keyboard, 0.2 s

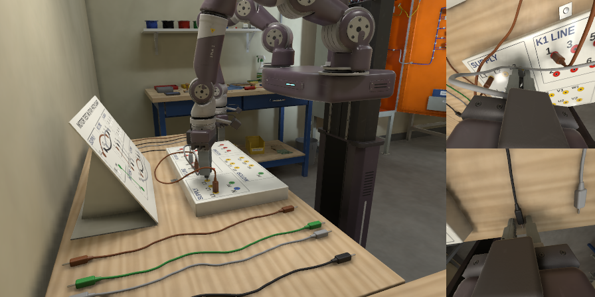R -23 378 1283, 0 100 0, -34 0 94, 24. L -57 316 780, 1 100 -1, 19 1 98, 12. Base. Camera 1210, -1 31 95, 100 3 0

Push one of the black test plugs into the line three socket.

R> a1 L> x12
